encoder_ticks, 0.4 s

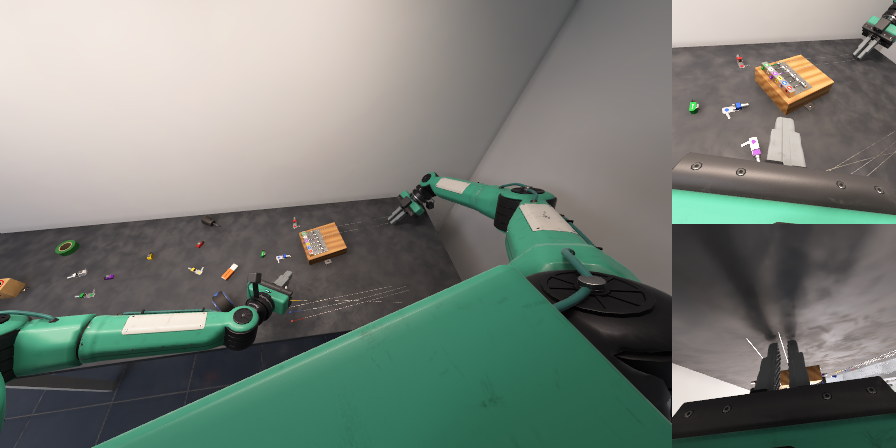R joints 51 52 -80 46 134 -73 -117, 591 -476 20, 1 69 -72, -100 1 1, 10. L joints 64 33 -119 120 155 53 98, 460 -8 114, 65 -60 -47, -68 -73 0, 0. Torso joints 805. Base. Head -22 51. Camera 127 -30 750, 57 -23 -78, -38 -93 0
2631,2643,1142,2569,3568,1221,717,10,2777,2421,692,3410,3815,2654,3162,0,805,0,0,2048,1796,2633

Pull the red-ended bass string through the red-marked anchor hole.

2667,2771,1074,2882,3402,1393,956,11,2777,2421,692,3410,3815,2653,3163,0,805,0,0,2048,1796,2633
